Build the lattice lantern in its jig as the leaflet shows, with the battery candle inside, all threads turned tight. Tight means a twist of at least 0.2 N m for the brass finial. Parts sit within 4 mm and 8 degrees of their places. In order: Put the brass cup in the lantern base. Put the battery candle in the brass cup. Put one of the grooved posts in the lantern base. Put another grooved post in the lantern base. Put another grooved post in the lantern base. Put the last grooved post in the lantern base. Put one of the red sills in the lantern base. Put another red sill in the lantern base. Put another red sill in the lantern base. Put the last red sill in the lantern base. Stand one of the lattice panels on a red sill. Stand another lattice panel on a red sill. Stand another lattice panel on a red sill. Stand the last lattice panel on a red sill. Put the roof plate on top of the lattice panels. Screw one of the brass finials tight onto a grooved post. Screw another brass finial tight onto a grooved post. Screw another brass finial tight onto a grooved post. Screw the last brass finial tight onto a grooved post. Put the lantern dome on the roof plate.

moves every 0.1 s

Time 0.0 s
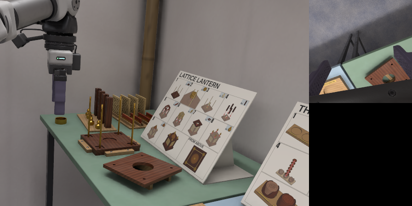C513 R449551438500600500469500595110e423517356

hold
R500497500
R500490500e500491500
R500482500e500482500
R500478500e500478500
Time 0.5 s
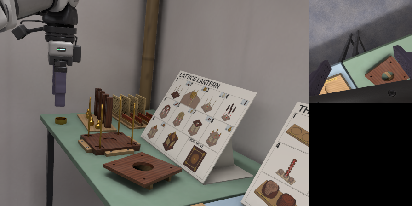C513 R449546438500600500469500595110e423513356

R500480500e500479500
R500484500e500482499
R500492500
hold
R500500500
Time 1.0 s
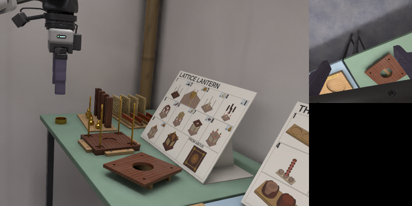C513 R449540438500600500469500595110e423506356

hold
hold
R497500511500500500460e502486506
R495501523500500500460e510480514
R492504536500500500460e522483522
R491509545500500500460e530484531
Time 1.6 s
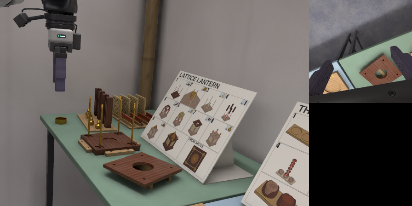C513 R447541447500600500469500595093e428500361

R490512550500500500473e533483537
R489512552e533484542
R488512552e535493546
R488513552e539508550
R489513552e538514553
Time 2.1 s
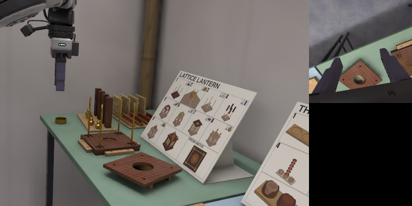C513 R440548475500600499469501595066e446495386

R489512552e530506555
R488512552
R488513552
R489513552e515508557
R490512552e514518558
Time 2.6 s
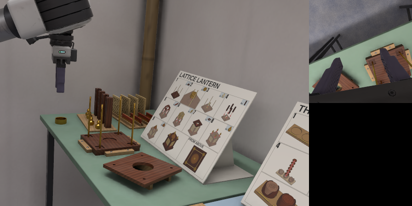C513 R434555503500600499469501595066e458497417

R490513552e509516557
R489513552e502507555
R488513552
R489513551
R490513552
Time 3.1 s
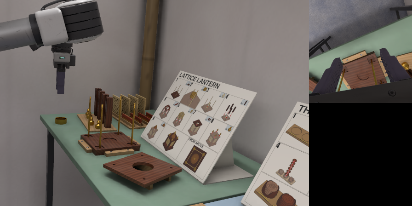C513 R427562532500600500469500595066e458503448

R489513552500499500500
R489513552
R490512552
R490513552
R490513552
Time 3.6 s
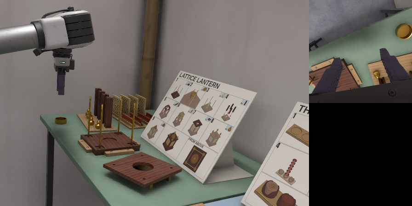C513 R420568560500600499469501595066e448509475

R490514552
R490516550
R491523546
R493533539
R496542526
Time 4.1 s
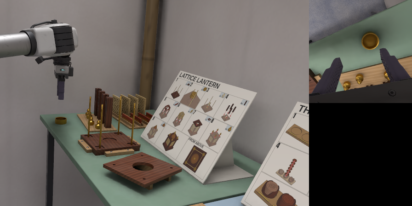C513 R414580586500600499469501595066e430519498

R499545513
R501538505
R501526501
R501513500
hold
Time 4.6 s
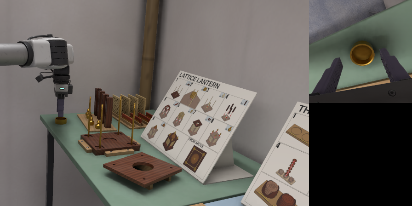C513 R413597589500600500469500595066e427528501

hold
R500500500
R500501500
R502508501500501500500
R503515503
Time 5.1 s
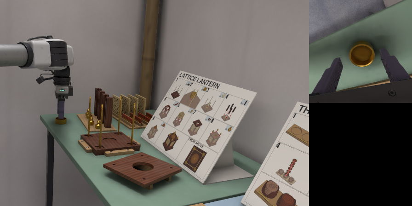C513 R414599589500600500469500595066e427529501

R502518502
R500516501
R501509500
hold
hold
hold
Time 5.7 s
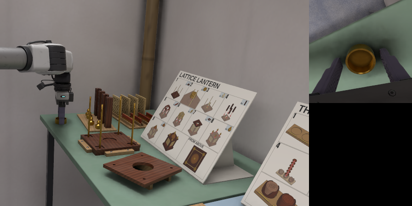C513 R414605590500600500469500595066e425532502

R500500500500500500460
R500500500500500500460
R500500500500500500460
hold
R500500500500500500460
R500500500500500500490
R500498500500500500490
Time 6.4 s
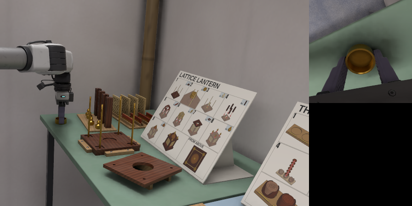C513 R414605590500600500469500595046e425532502

R500489500500500500490
R500477500
R500464500
R501454500
R506449498
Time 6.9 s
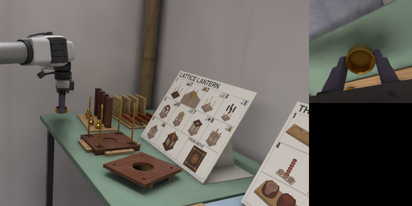C513 R414590590500600500469500595046e427525501

R514452494499499500500
R526463487499498500500
R537476480500497500500
R543489474500497500500
R544496471500497500500
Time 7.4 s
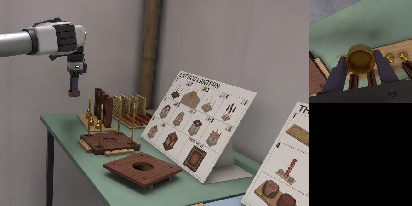C513 R430573582500600500466500594046e436516492

R542499469500496501500
R541499467500496501500
R539499464500497500500
R537499462499497500500
R534499460499496500500
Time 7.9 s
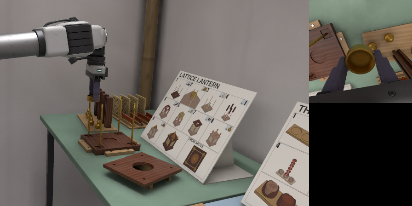C513 R452573563500600500459500591046e450514474

R532500459500496500500
R530501457500496500500
R527505456500497500500
R522517460500497500500
R516530468
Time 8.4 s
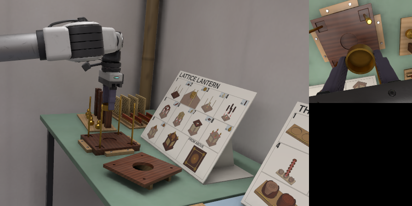C513 R468576541500600500453500588046e460515451

R509541481
R504544492499499500500
R500536497
R500525499
R500512500
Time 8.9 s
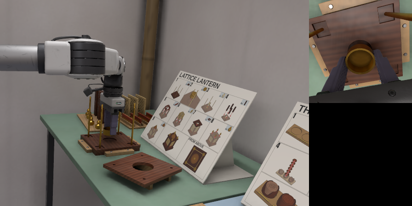C513 R471596535500600499452501588046e462524447

hold
hold
hold
hold
R500505500501500500500
R501510500
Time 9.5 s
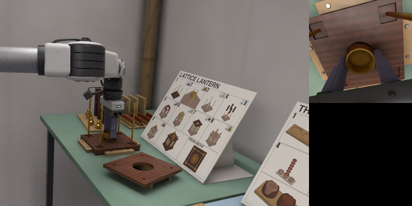C513 R471598535500600500452500588046e462525447

R501510500501500500500
R500506500
R500505500
R500504500
hold
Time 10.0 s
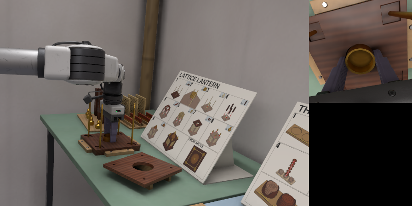C513 R471601535501600501452500588046e462527447

R500502500
hold
hold
R500500500
hold
hold
hold
R500500500500500500520
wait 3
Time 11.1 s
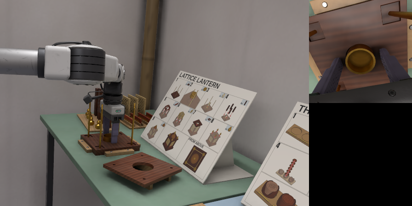C513 R471601535500600501452500588066e462527447

hold
hold
R500496500
R500487500
R500474500
R500462500
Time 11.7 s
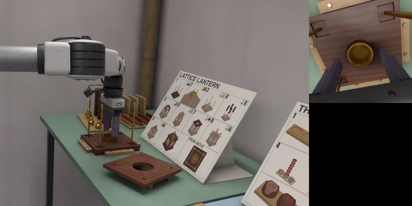C513 R471593535500600501452499588066e462524447

R502455496500502500500
R505452489500505500500
R509455478500510500500
R514465465500515500500
R517476456499519501500
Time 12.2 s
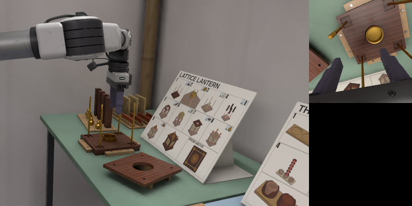C513 R476571524501600501469499595066e462512437

R518484452499522501500
R519489450500523500500
R519490450500522500500
R520489450499522500500
R520489450499522500500
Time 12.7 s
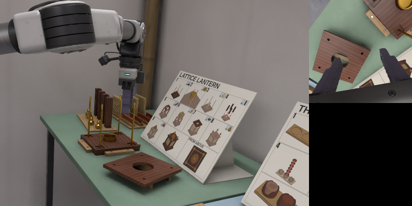C513 R487564497501600500511500599066e460506413

R519490450500522501500
R519490450500522501500
R520490450499523500500
R519489450499523500500
R519489450500522500500
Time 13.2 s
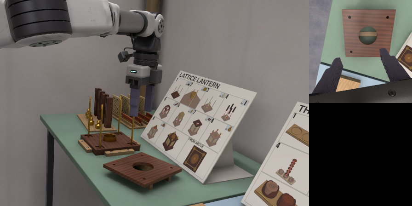C513 R498558469500600500551500586066e453502394

R520490450500522500500
R519490450499522500500
R518491452499521500500
R516493457500519500500
R513498467500514500500
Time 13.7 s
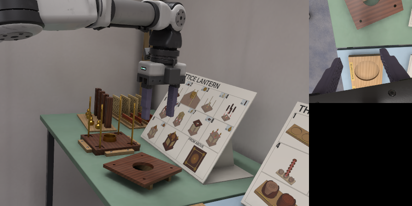C513 R507554446500600500578500563066e445500381

R508500479500509500500
R503501492
R501500498
hold
hold
B501501501
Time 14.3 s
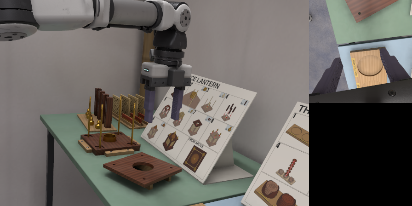C513 R510554440500600500583500556066e444500379

B504504505
B510509510
B516516516
B521522523
B526527528
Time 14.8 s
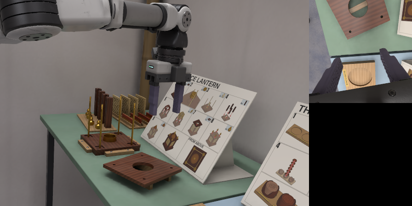C513 R512554458500600500580500560066e449500393

B530531533
B534535537
B537538540
B539541543
B540542545
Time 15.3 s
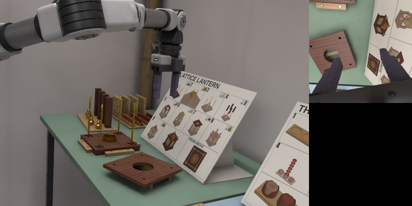C513 R514554510500600500570500571066e461500437

B541543546
B542544546
B541543545
B539541543
B537539541
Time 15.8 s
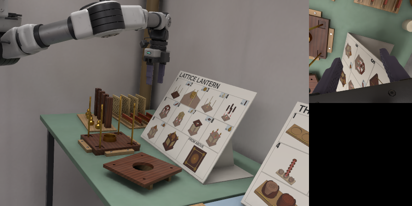C513 R505554578500600500556500583066e467500492

B535536538
B531532534
B527527529
B522522524
B517517519
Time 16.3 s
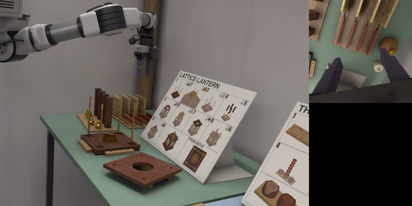C513 R493554618500600500546500589066e465500530

B512512513
B506506506
hold
hold
hold
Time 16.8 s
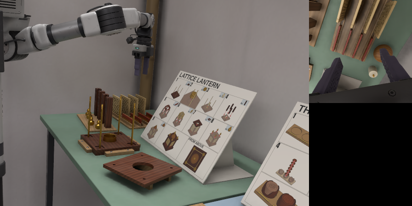C513 R491554623500600500545500589066e464500538

hold
hold
hold
R501500499500501500492
R508503497500504500500
R517507493500509500500
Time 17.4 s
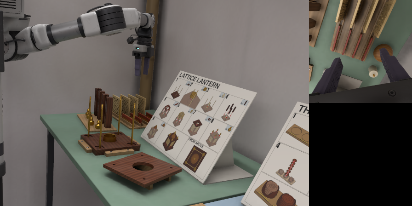C513 R492554623500600500547500588065e464500538

R527514488500514500500
R534520485500518500500
R537524484500520500500
R538526483499521500500
R538526483499521499500
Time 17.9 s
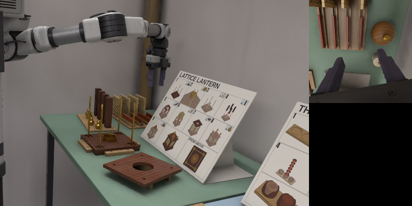C513 R510565615499600500573501568058e466507538

R539526484500521499500
R538527484500520499500
R535530485500519500500
R529533488500516500500
R521535491500512499500
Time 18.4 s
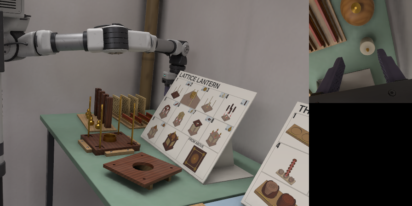C513 R530581607499600500593501537058e468517543

R512529495500506499500
R505521498500502499500
R502511500
R500504500500500500500
hold
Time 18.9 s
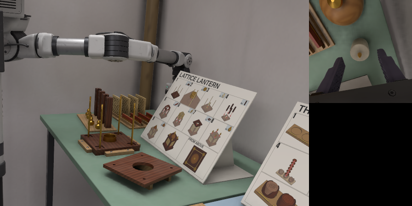C513 R534590606500600500595500531058e469522545

hold
R499511499
R499522498
R500525498
R500521500
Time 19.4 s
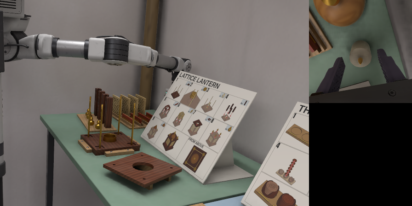C513 R533598605500600500595500531058e469526544

R499513501
R500504500
hold
hold
R500500500499500500477
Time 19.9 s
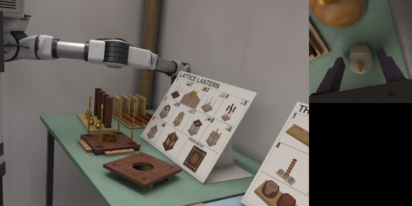C513 R533601605500600500595500531058e469528545

hold
hold
hold
hold
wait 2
Re499506497
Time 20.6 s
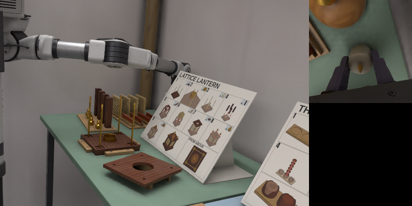C513 R533601605500600499595500531037e469528545

Re499514495
hold
hold
R500494500
R500483500
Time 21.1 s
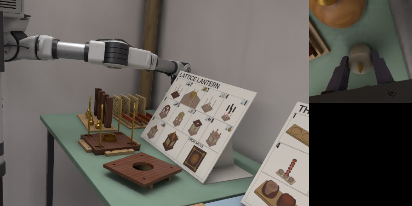C513 R533600605500600499595500532037e469528545

R501470500
R501459500
R500451501e499509495
R500447501e499507497
R497450495500501500500e499485495
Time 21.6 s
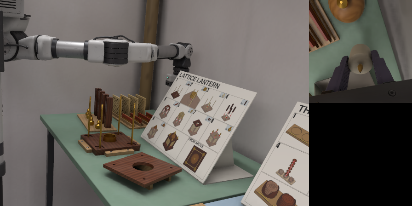C513 R533578606500600500595500532037e469525544

R489450493
R478459486500499500500
R467473479500498500500
R460485473500497501500
R458493470500497501500
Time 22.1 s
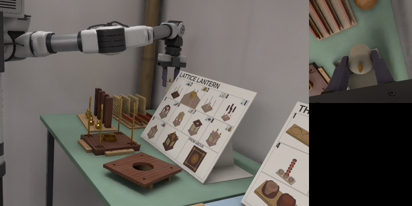C513 R520559596501600499594500534037e466515526

R458497468501497501500
R458499466501497501500
R460499464500497501500
R462498463500497501500
R463498462500497501500e471498456
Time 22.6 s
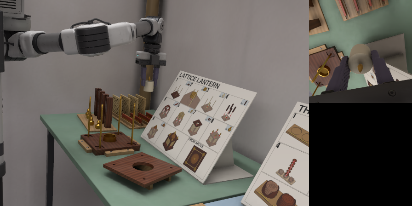C513 R498558577501600500592499539037e455515500

R464499460500497501500e469498459
R466499458500497501500
R468498457500497501500
R469499456500497501500
R471500456500497501500
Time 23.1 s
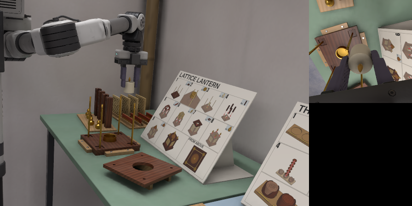C513 R482557557501600500590500544037e436516478

R474506457501497500500
R477517459500497500500
R483531468500498501500e466527479
R490543481
R496549492e493568500
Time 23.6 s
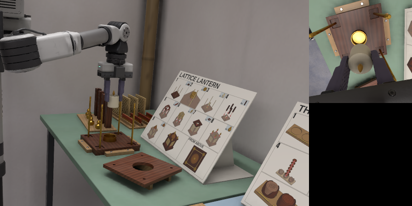C513 R470570535500600500588500548037e417527464

R499549498e499585509
R500542501e497571513
R500531501e496548512
R500518501e496529508
R500508500e498512504
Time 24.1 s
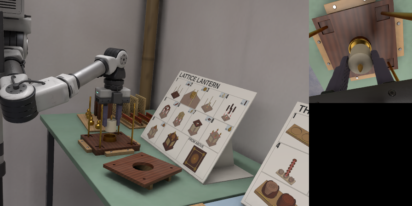C513 R470589535500600500588500548037e415559470

hold
hold
hold
Re501505503
Re501514507
Re501518509
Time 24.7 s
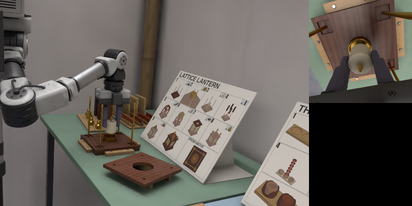C513 R470590535500600500588500548037e415563471

Re501517508
R500504500
R499508501501499500500e495502499
R499508500e494502499
R499507500e496508503
